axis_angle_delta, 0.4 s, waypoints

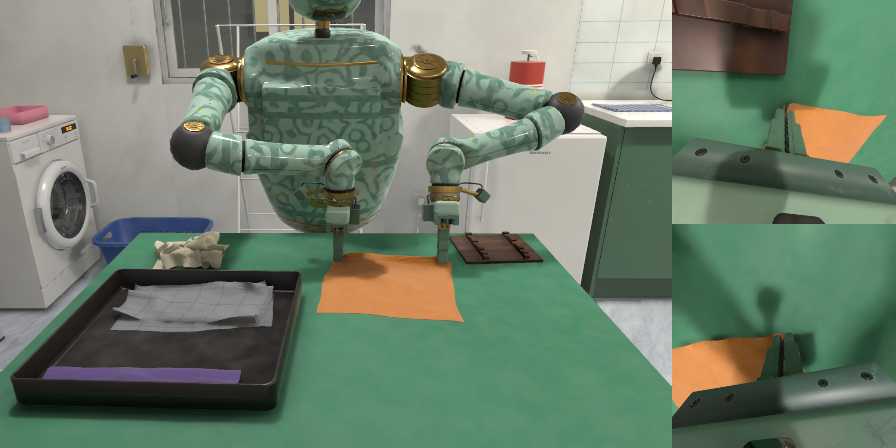R 324 51 13, -1 -2 -100, -100 0 1, 4. L 340 275 20, 28 0 -96, 96 0 28, 2. Base. Camera 1358 122 479, -93 -7 -36, -7 100 -1

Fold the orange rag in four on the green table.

right position: 0.4 0.0 -0.2; gripper: 0.0
left position: 0.0 0.0 0.0; rotation: -0.05 0.98 -0.21 0.1; gripper: 0.0
base: 0.0 0.0 0.0
